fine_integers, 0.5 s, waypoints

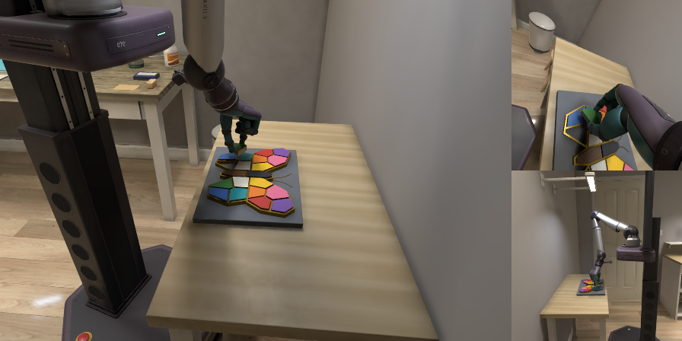R 310 128 69, 0 0 -100, 23 97 0, 14, tips 15 26 125, 15 66 125, 6 45 63, -10 43 56, -22 41 51. Base. Camera 614 -515 444, -31 78 -54, 93 38 2
31004,12838,6869,-3580,-31208,14,1440,1504,2601,12468,1484,6573,12547,616,4508,6303,-992,4315,5574,-2174,4143,5116,0,0,0

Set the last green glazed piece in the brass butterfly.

30057,9999,5281,1194,-31399,18,39,1578,3554,12271,1630,5645,12365,613,4520,6311,-1005,4345,5551,-2135,4142,5118,-24,-24,-1
